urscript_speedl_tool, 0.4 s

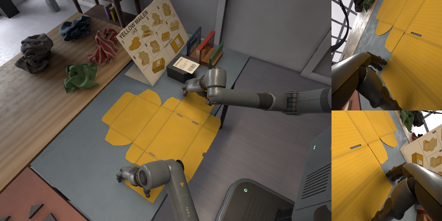R 78 772 587, 21 95 24, -90 9 43, 96, tips 17 -13 122, 29 106 123, 6 107 125, -18 107 121. L -186 774 179, -14 94 -31, 75 -10 -65, 96, tips 17 13 122, 30 -111 121, 6 -107 124, -18 -107 121. Base. Camera 794, -8 83 55, 100 10 0

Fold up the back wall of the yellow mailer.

speedl(in_tool([0.019, -0.099, 0.003, -0.01, -0.02, -0.02]), a=5) # right
rq_move(0) # right
set_thumb([0.000, 0.000, 0.000]) # right
set_index([0.000, -0.003, 0.002]) # right
set_middle([0.000, 0.000, 0.000]) # right
set_ring([0.000, 0.000, 0.000]) # right
speedl(in_tool([0.018, 0.112, 0.007, 0.00, 0.00, 0.00]), a=5) # left
rq_move(0) # left
set_thumb([0.000, 0.000, 0.000]) # left
set_index([-0.001, 0.011, 0.004]) # left
set_middle([0.000, 0.000, 0.000]) # left
set_ring([0.000, 0.000, 0.000]) # left
set_base([0.000, 0.000, -0.002])
